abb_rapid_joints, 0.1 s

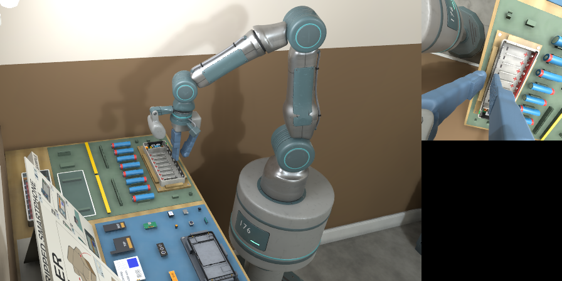R joints 39 3 126 0 51 72, 324 -235 60, 0 0 -100, 93 -37 0, 13. Torso joints 36. Base. Camera 1198 658 958, -63 -55 -55, -71 69 13
MoveAbsJ [38.8,2.6,126.3,0.4,50.9,72.4], vmax, fine, tool0;
g_MoveTo 13.0;
Set_torso [36.2];
Set_base [0.0,0.0,0.0];

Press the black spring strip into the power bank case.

MoveAbsJ [38.7,2.7,126.4,0.1,50.8,72.7], vmax, fine, tool0;
Set_base [0.1,0.0,0.0];
